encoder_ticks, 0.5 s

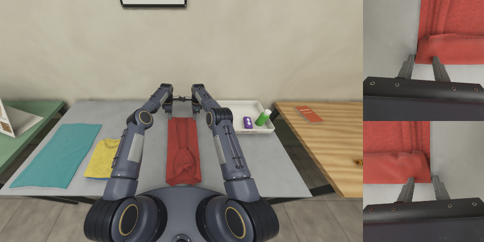R joints -11 81 -12 24 -5 84 -81, 664 -95 30, -12 3 -99, 99 2 -12, 38. L joints -5 84 24 20 -40 89 -72, 666 86 30, -13 -4 -99, -99 -1 13, 37. Torso joints 499. Base. Head 0 50. Camera 52 0 709, 64 0 -77, 0 -100 0
1924,2975,1911,2322,1994,3008,1126,38,1990,3004,2322,2280,1595,3057,1223,37,499,0,0,2048,2049,2617

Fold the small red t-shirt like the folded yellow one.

1932,3002,1912,2292,1993,3019,1124,38,1989,3029,2319,2253,1596,3062,1215,37,499,0,0,2048,2050,2615
